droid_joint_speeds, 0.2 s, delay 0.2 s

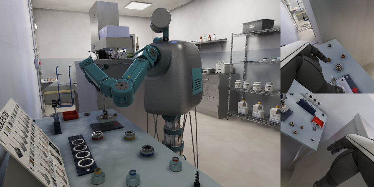R joints 67 69 -24 137 100 -89 21, 332 -228 348, 0 0 -100, 70 71 0, 96, tips 15 -12 123, 21 106 124, 4 106 125. L joints -19 55 38 128 100 -83 -1, 300 319 208, -23 -39 -89, -86 50 0, 49, tips 15 -3 124, 15 -90 126, 6 -44 74. Torso joints 364. Base. Camera -483 1093 393, 55 -82 -18, -83 -55 -3

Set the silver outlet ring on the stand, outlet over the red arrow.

[0.00, 0.00, 0.00, 0.00, 0.00, 0.00, 0.00, 0.00, 0.000, 0.000, 0.000, 0.000, 0.000, 0.000, 0.000, 0.000, 0.000, 0.00, 0.00, 0.00, 0.00, 0.00, 0.00, 0.00, 0.34, -0.002, 0.047, 0.002, 0.025, -0.046, 0.000, -0.005, -0.070, 0.171, 0.000, 0.000, 0.000, 0.00]
